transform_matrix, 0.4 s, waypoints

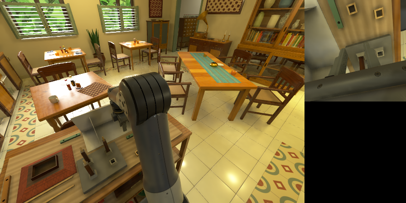R 494 -45 192, -1 1 -100, -100 1 1, 36. Base. Camera 11 101 719, 65 -48 -59, -59 -80 0
matrix: -0.015 -1.000 -0.007 0.494 -1.000 0.015 0.008 -0.045 -0.008 0.007 -1.000 0.192; gripper: 0.036
base: 0.000 0.000 0.000

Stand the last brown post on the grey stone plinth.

matrix: -0.015 -1.000 -0.007 0.483 -1.000 0.015 0.002 -0.195 -0.002 0.007 -1.000 0.184
